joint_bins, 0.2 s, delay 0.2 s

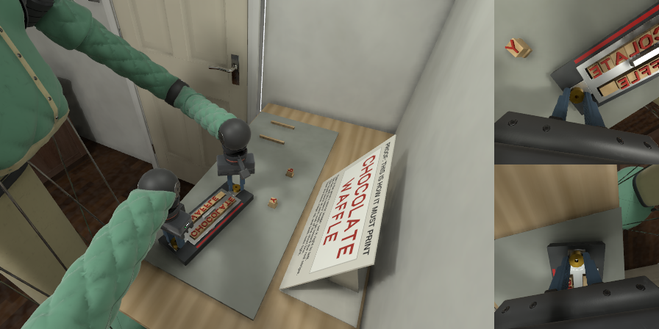R joints 67 48 -104 129 -123 77 -157, 489 -139 54, 0 0 -100, -90 43 0, 25. L joints 33 29 -54 111 45 -105 158, 638 69 53, 0 0 -100, -99 -15 0, 25. Torso joints 870. Base. Camera 697 -542 709, -3 74 -67, 100 5 1

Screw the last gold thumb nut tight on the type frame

119 130 139 128 126 134 187 44 140 135 112 129 137 138 75 44 127 128 128 128
